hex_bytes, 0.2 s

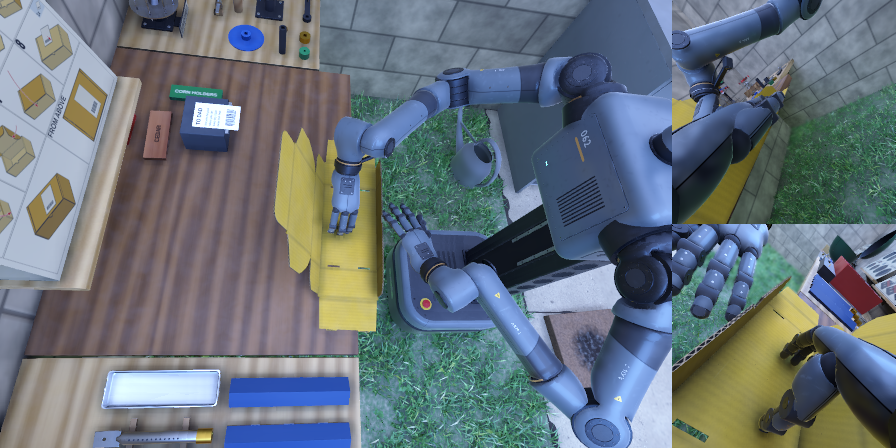R 159 858 389, -2 100 -2, -1 -2 -100, 80, tips 17 -3 123, 28 93 125, 6 94 125, -17 95 121. L 325 872 321, -14 94 31, 37 34 -87, 28, tips 58 -103 74, 33 -142 97, 6 -153 102, -21 -139 102. Base. Camera 1636, 15 91 38, 99 -16 0

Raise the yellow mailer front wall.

8008008008008008005218008008007FF81080080080080080080080072A7B680E7387F67E3B678008008008008008008008008007FF7ED7DA800800800
